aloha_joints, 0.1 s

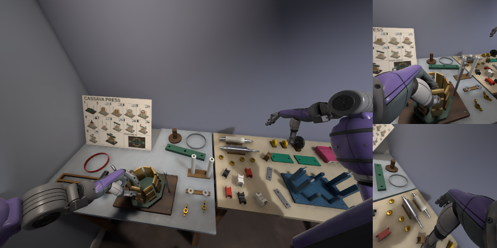R joints 15 48 40 105 59 -90 -13, 387 -512 239, 0 0 -100, 100 0 0, 96, tips 15 -12 123, 21 106 124, 4 106 125, -13 107 122. L joints 91 66 -109 122 52 -17 63, 372 97 134, -22 -53 -82, -93 37 1, 6, tips 15 -36 125, 24 -56 126, 6 -58 126, -10 -40 65. Torso joints 485. Base. Camera 139 -25 605, 73 -22 -65, -29 -96 0
[1.581, 1.158, -1.895, 2.136, 0.905, -0.296, 1.098, 0.06, 0.015, -0.036, 0.125, 0.024, -0.056, 0.126, 0.006, -0.058, 0.126, -0.010, -0.040, 0.065, 0.265, 0.843, 0.703, 1.830, 1.023, -1.572, -0.226, 1.00, 0.015, -0.012, 0.123, 0.021, 0.106, 0.124, 0.004, 0.106, 0.125, -0.013, 0.107, 0.122, 0.485, 0.000, 0.000, 0.000]

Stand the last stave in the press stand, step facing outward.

[1.561, 1.153, -1.888, 2.126, 0.888, -0.290, 1.104, 0.03, 0.015, -0.038, 0.124, 0.023, -0.055, 0.125, 0.006, -0.057, 0.125, -0.010, -0.041, 0.065, 0.265, 0.843, 0.703, 1.830, 1.023, -1.572, -0.227, 1.00, 0.015, -0.012, 0.123, 0.021, 0.106, 0.124, 0.004, 0.106, 0.125, -0.013, 0.107, 0.122, 0.485, 0.000, 0.000, 0.000]
